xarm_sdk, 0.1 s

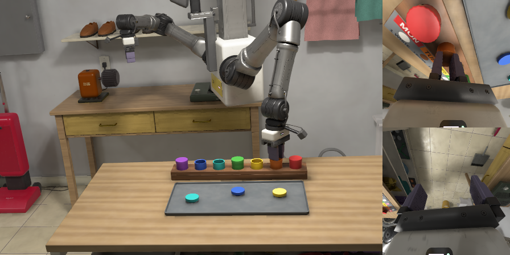R 453 -249 329, 0 0 -100, 0 -100 0, 94. L 18 588 81, 0 0 -100, 84 55 0, 18. Base. Camera 546 2113 763, -14 -93 -33, -98 18 -8
right.set_servo_cartesian([453.0, -248.7, 328.9, -179.9, 0.0, 0.0])
right.set_gripper_position(850)
left.set_servo_cartesian([18.0, 588.2, 80.8, 180.0, 0.1, 123.1])
left.set_gripper_position(165)
base.move(0.0, 0.0, 0.0)

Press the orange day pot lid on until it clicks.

right.set_servo_cartesian([452.9, -250.9, 330.4, -180.0, 0.0, 0.0])
left.set_servo_cartesian([17.9, 586.1, 71.8, 180.0, 0.1, 122.0])
base.move(0.1, 0.0, 0.0)
